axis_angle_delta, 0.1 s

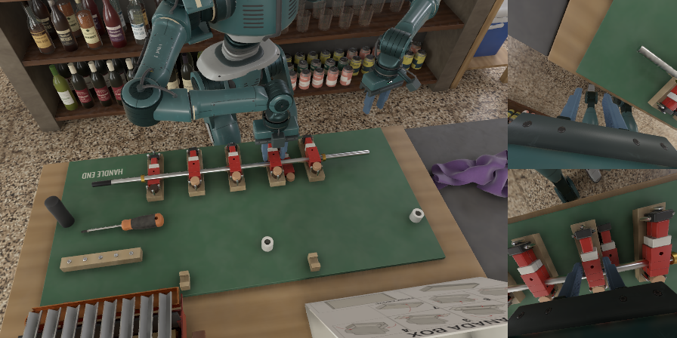R 388 -155 879, 0 0 -100, 39 92 0, 38. L 420 168 928, -1 0 -100, -9 -100 0, 38. Base. Camera 920 -547 1655, -53 32 -79, 52 85 0

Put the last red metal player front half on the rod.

right position: 0.2 0.5 2.3; rotation: 0.11 -0.18 0.98 0.2
base: 0.0 0.0 0.0
